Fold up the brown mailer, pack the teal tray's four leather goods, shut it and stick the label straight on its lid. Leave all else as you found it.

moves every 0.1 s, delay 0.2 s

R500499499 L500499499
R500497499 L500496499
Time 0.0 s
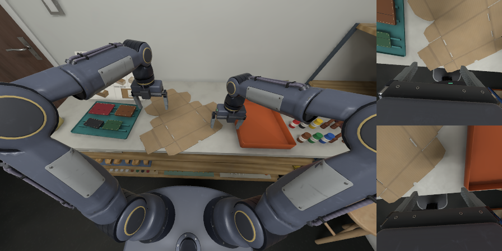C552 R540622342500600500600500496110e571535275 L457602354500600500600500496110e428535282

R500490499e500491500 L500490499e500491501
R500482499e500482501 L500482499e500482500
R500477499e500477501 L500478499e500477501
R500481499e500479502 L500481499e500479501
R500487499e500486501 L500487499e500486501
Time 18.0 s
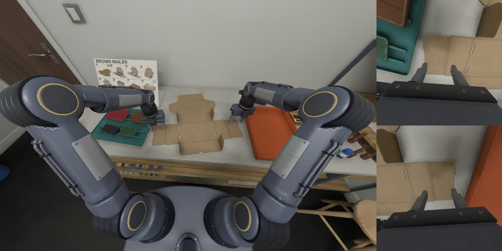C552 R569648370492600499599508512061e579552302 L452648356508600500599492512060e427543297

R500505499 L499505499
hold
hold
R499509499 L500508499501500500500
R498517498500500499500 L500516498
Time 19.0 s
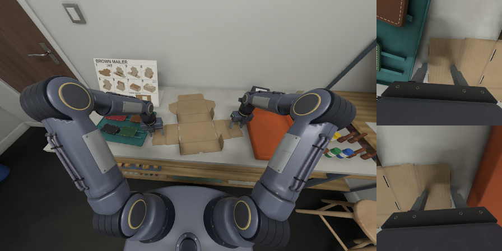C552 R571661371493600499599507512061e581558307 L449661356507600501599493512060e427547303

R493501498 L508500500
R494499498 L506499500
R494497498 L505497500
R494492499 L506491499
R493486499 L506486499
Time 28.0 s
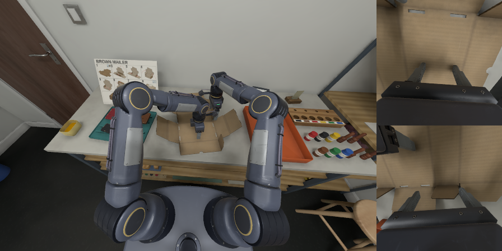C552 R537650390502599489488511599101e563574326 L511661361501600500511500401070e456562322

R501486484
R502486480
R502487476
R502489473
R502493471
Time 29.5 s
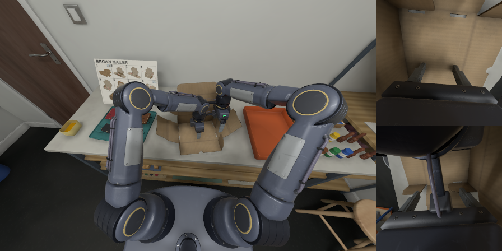C552 R539643363501599490488510599101e574553307 L511661362501600500511500401070e456562323

hold
R500502500
R499497507
R499490511499500500472
R500481502504500501500
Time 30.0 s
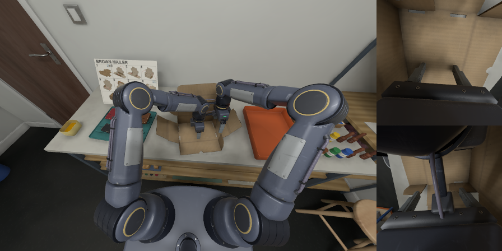C552 R539643363501599490488511599101e574553306 L511661362501600500511500401070e456562323

R502474487511500501500
R505479471518500502500
R506491460521500503500
R507504454517500502500
R506512453510500501500
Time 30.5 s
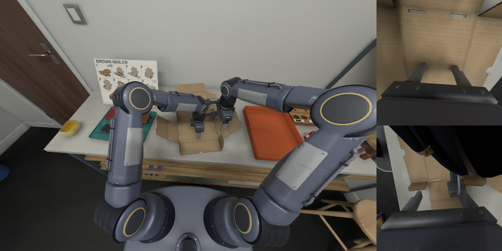C552 R540634357499600508488492599082e576546295 L511661361501600500511500401070e456562323

R504514462
R503511472
R501506486
hold
hold
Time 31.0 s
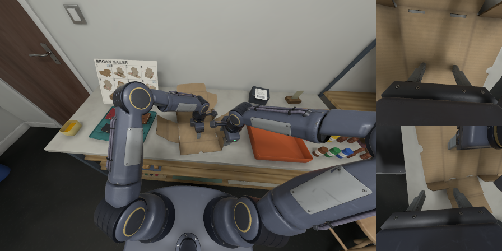C552 R543639338497598521489479597072e579537272 L511661362501600500511500401070e456562323

R500500500
hold
hold
hold
R500501501
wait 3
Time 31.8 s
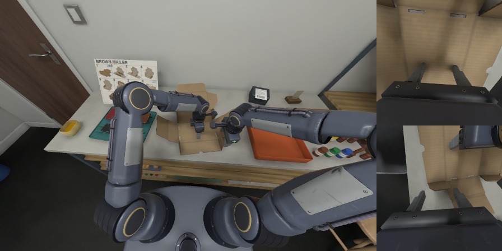C552 R543639338497598520488479597072e579537272 L511661362501600500511500401070e456562323

R499513501
R498525503
R498527504
R499519504
R500512504
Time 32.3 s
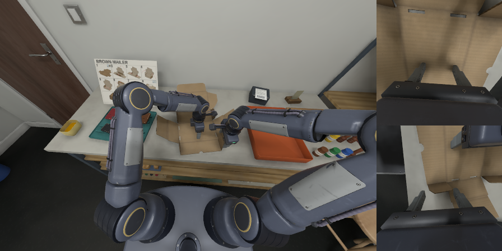C552 R543645339497598520488480597072e579538277 L511661362501600500511500401070e456562323

R500507504499500500500
R499500505
R499496506
R498492508501500500500
R498489511503500500500
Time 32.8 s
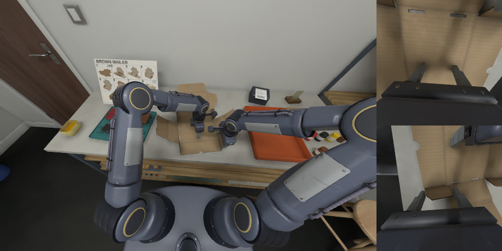C552 R542650341497598521489479597073e579540282 L511661362501600500511500401070e456562323

R498486514504500500500
R497485518505500501500
R496486522505500501500
R496488525506500501500
R496491527506500501500
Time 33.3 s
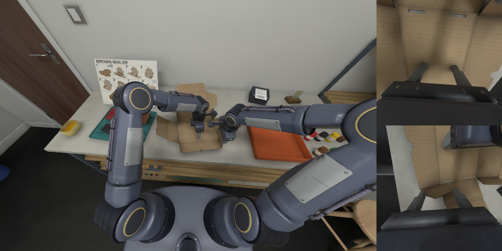C552 R541644346497597523489476597073e578540281 L511661362501600500511500401070e456562323

R496494529507500501500
R496498529506500501500
R496502527506500501500
R496505524
R497507520
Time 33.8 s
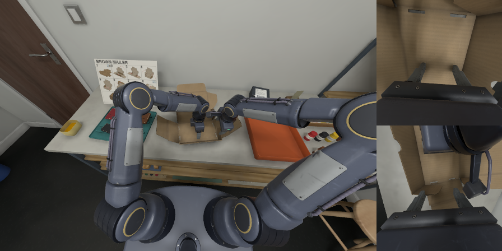C552 R540639358496595530489469595073e578541285 L511661362501600500511500401070e456562323

R498508517
R499508513
hold
R500505502501500500500
hold
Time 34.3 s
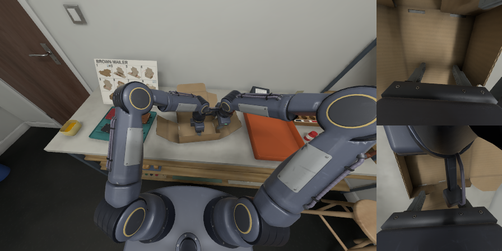C552 R538640367496594533489467594072e577544292 L511661362501600500511500401070e456562323

hold
R500506499 L499490499500500501511
R500508499 L499466499
L497446502
R501507499 L490445505499500499500
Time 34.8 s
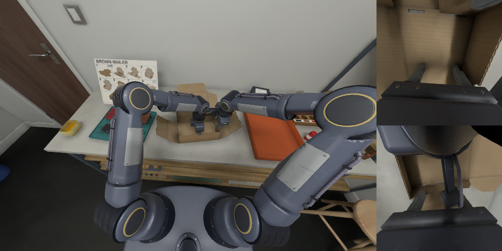C552 R538641368496594533489466594072e576544292 L511660361500600500511500401070e456561322

L474460514497500499500
L460478523496500500500
L452490528496500500500
L451494529495500499500
L452499530495500499500
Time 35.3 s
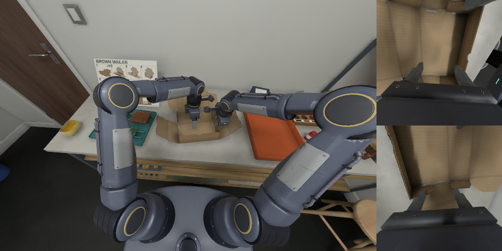C552 R538641368496594533489467594072e576544292 L501639367500600497511497401081e448555317

L457506530496500500500
L471515524
L488520514
L499513500
L502501488
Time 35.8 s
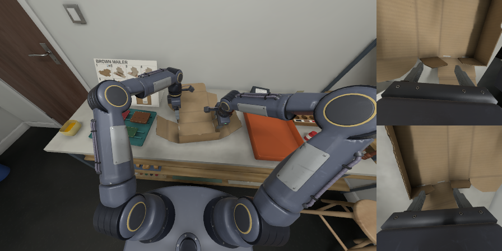C552 R538641367496594533489467594072e577544292 L479640381502599490511489401081e440562322

L504492476500500500500
L505490470e490484485
L505495468
L504501467
L504505469
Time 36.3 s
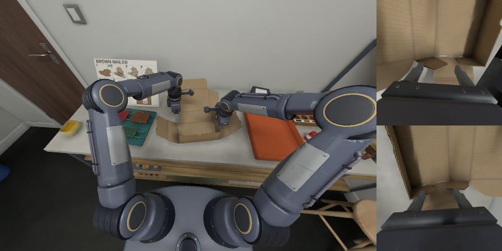C552 R538641368496594533489467594072e576544292 L480641375501599490511490401081e437558319

R500508499500500500500 L503509472
R500510501493500499500 L503510478
R499513502485500499500 L502510483
R500514502481501499500 L501508490
R500513501482501498500
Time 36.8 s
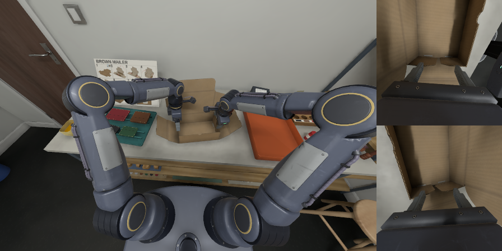C552 R538641368497596529488471595072e576545295 L482642361501600491511491401080e434552313

R499511501486500498500 L500504498
R499509500491500499500
hold
R500508500499500501500
hold
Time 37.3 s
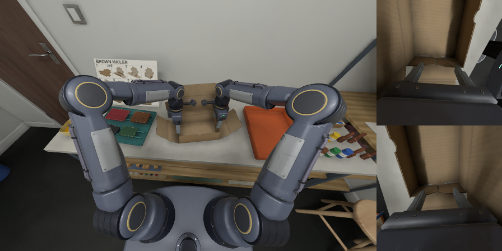C552 R538644368501600499489501599072e573554307 L482643359501600491511491401080e434551312

hold
L500481494498498500486
L498460489498494500500
L493456489500484500500
L486470491500474500500
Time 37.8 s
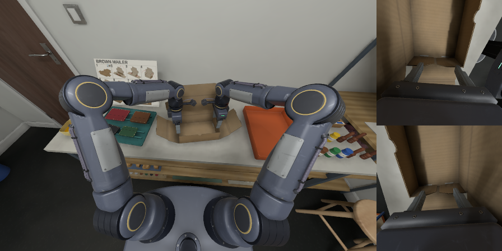C552 R538644369500600499489501599072e574554307 L482641358501600490513490401081e434550311

L483483493500469501500
L483490495500469501500
L481493496500468501500
L479495497500468500500
L476496498501469500500
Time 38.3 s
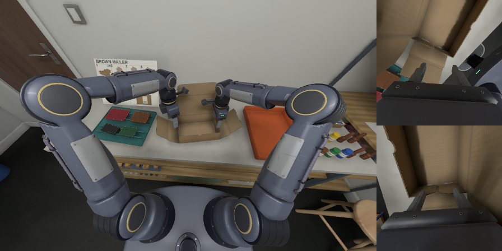C552 R538644369500600500489500599072e574554307 L476626354504600492553491415066e430543299

L472497499501468501500
L465499501500468501500
L458502503500468501500
L453503504500469501500
L453505505501470501500
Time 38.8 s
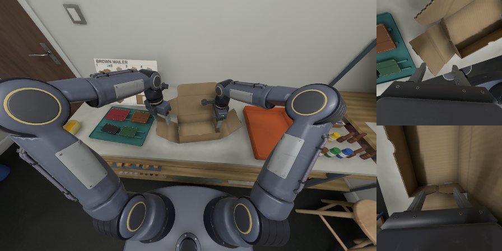C552 R538644369500600500489500599072e574554307 L462625353507600496591492458066e426539290

L458517504501473500500
L467530503500478500500
L481535501500487501500
L494530500
L500518499
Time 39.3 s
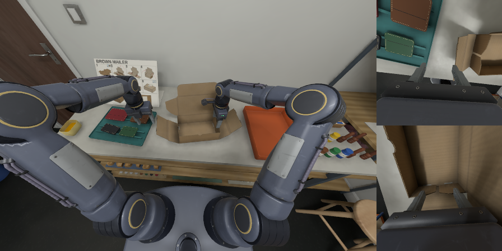C552 R538644369500600500489500599072e574554307 L440632355508600500599492507066e422539286

hold
hold
hold
L513494502500500499500
L525489504
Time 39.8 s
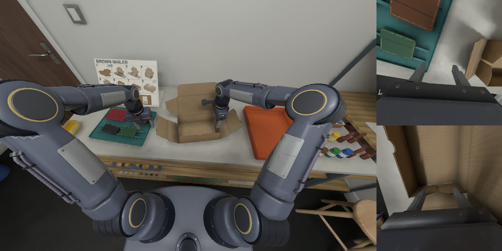C552 R538644369500600500489500599072e574554307 L439640355507600501599493511066e422541290

L531484503500500499500
L531481503500500499500
L530482504502500498500
L532486505503500498500
L533490505504500498500
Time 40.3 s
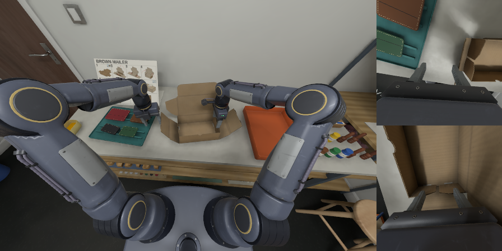C552 R538644369500600500489500599072e574554307 L451633357508600501599492511066e425540290

L534494505504500497500
L534497506504499497500
L535500506505499496500
L534506507506499495500
L533511507507499493500
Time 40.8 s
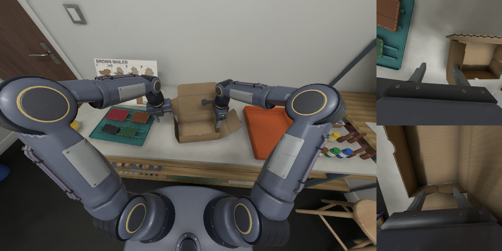C552 R538644369500600500489500599072e574554307 L468630360513599508598486512066e429539291

L530516507508499492500
L527520507509498492497
L522524509510498494500
L517526509511497496491
L509522508511497502500
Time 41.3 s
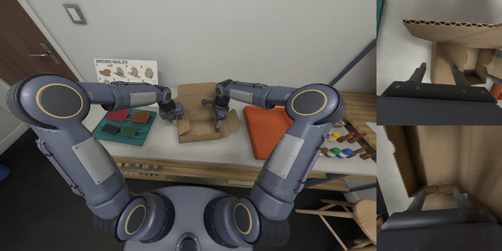C552 R538644369500600500489500599072e574554307 L484637365524594522596473511066e433540295

L504516507510497509485
L500510506508498514500
L501509506508498515500
L499510507509499514500e544501496
L497511507509499513497e543503496
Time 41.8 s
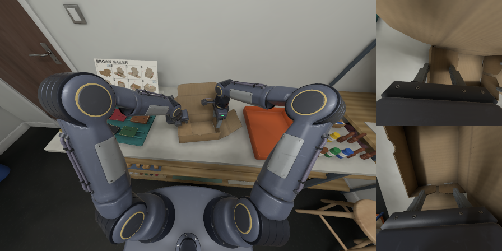C552 R538644369500600500489500599072e574554307 L487646368511592538598483511052e446540298

L496513506507499510500
L497513504505500507495
L496513502503500504500
L497513501501500501496
L496512500
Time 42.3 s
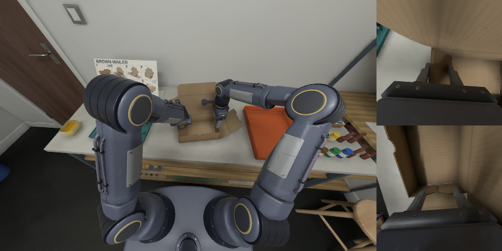C552 R538644369500600500489500599072e574554307 L485651371495587549599500511044e466541296

L497511499500500500495
L497508500
L499504500500500500486
L496500500
L496498500500500500490
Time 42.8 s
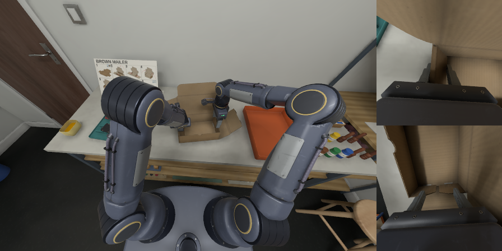C552 R538644369500600500489500599072e574554307 L484656371494586550599500512030e471543297

L494496499500500501490
L493495499499500502490
L495497499499500502490
L496499500500500502492
hold
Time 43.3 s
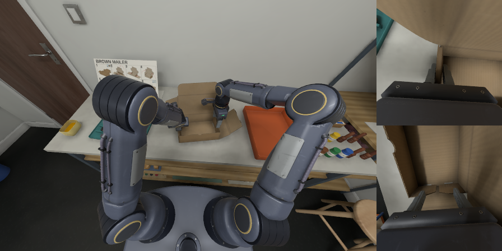C552 R538644369500600500489500599072e573554307 L482655371495587549599499512013e468542297

L500498500501500500497
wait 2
L500505500
L500512500
L500515500
L499519500500500500504
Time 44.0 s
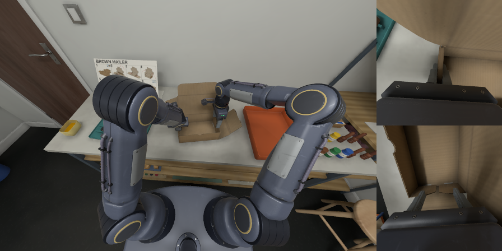C552 R538644369500600500489500599072e574554307 L481655371494587549599500512009e469542297

L499519499
hold
L499518499
L499513503
L499513503
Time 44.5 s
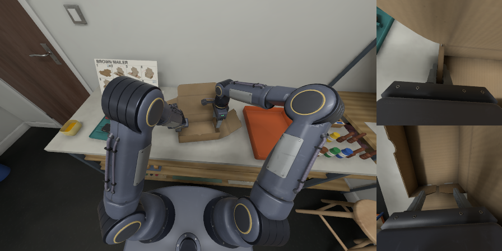C552 R538644369500600500489500599072e574554308 L481658370494587549599500512013e472544298

hold
hold
R502485493498501500495 L498505504503500501494
R505464488498505500500 L498499504
R511456488499516500500 L498498504
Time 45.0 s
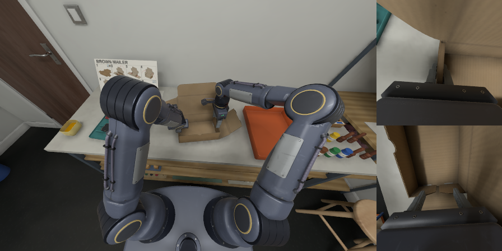C552 R538644370500600500489500599072e573554308 L481659370495588548599500511013e469544300

R516467489499526501500
R519479492499531501500
R520487494499532501500
R520492496499532501500
R521494498499532501500
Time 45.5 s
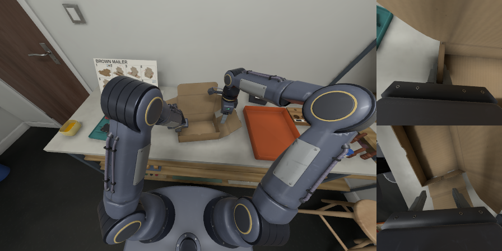C552 R544628364498600498521502598067e575547297 L481658370495587549599500511009e470543298

R524495500499531500500
R528496502499531500500
R535498506499532501500
R540501511499532501500e510507504
R545503514499532501500
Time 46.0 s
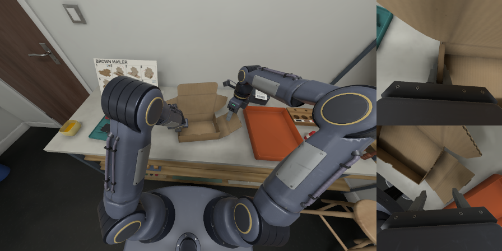C552 R556625364496600498571504571067e577544292 L481658370495587549599500511009e470544298

R544506514499530500500
R540517512499527500500
R531530509500522500500
R518535505500513500500
R506530501
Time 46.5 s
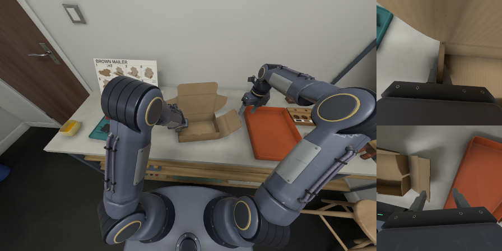C552 R578629371494600499597507523067e581549296 L481658370495587549599500511009e470543298

R499516500
hold
R499500499
hold
R497498499
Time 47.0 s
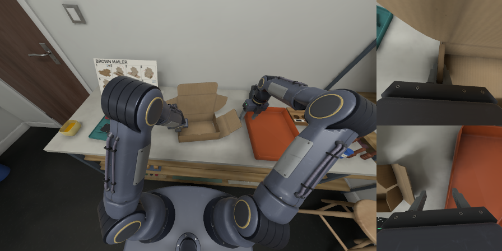C552 R582641372493600499599507512067e583553300 L481658370495587549599500511009e470543297

R487493498
R476487496500500501500
R470482496
R470481496500500502500
R469482497501500502500
